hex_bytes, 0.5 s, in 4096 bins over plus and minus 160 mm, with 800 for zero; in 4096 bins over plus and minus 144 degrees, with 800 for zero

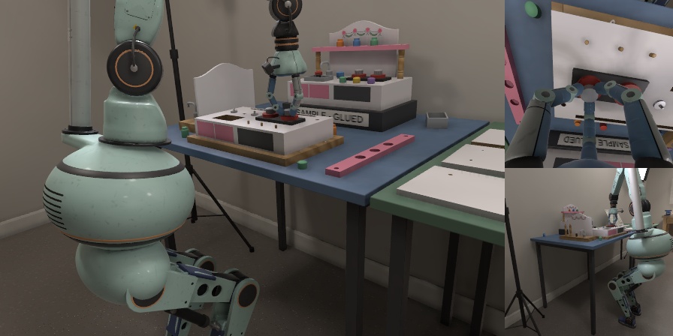R 84 191 1007, 1 100 0, -40 0 91, 20, tips 0 -18 146, 16 9 146, -15 10 146. Base. Camera 1060, -2 32 95, 100 7 0

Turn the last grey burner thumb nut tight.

7FF8028007FD800B4CF638008008008008008007F380580C800800800
